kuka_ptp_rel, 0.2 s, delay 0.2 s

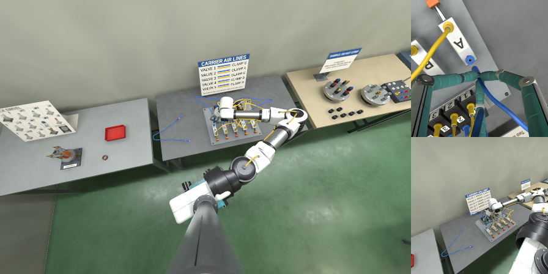R joints 84 81 -104 131 68 -63 40, 463 -343 138, 22 10 -97, 94 25 24, 3, tips 0 -10 199, 6 4 200, -5 4 199. Torso joints 501. Base. Head -28 69. Camera 24 -37 1140, 32 -16 -93, -46 -89 0

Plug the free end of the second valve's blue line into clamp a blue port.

PTP_REL {A1 -1.32, A2 -0.08, A3 -0.52, A4 -0.45, A5 -1.73, A6 1.61, A7 0.51}
GRIP(6.2)
